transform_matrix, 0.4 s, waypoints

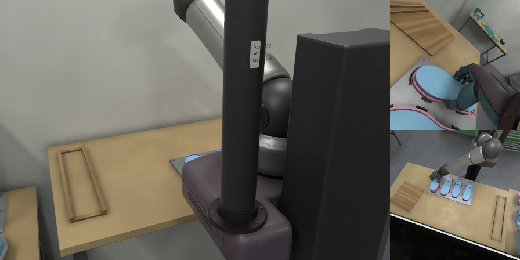R 408 -320 51, 0 0 -100, 1 -100 0, 59, tips 15 8 125, 21 83 126, 4 81 126, -12 80 122, -28 90 109. Base. Camera -456 381 555, 85 -34 -40, -38 -93 -1
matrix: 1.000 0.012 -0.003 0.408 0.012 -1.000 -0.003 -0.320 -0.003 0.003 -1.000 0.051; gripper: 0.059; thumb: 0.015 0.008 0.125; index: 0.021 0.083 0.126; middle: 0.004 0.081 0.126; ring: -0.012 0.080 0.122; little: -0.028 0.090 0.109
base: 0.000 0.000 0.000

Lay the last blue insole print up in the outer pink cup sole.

matrix: 1.000 0.012 -0.004 0.408 0.012 -1.000 -0.002 -0.319 -0.004 0.002 -1.000 0.045; gripper: 0.044; thumb: 0.015 0.015 0.124; index: 0.021 0.078 0.125; middle: 0.004 0.078 0.125; ring: -0.012 0.079 0.122
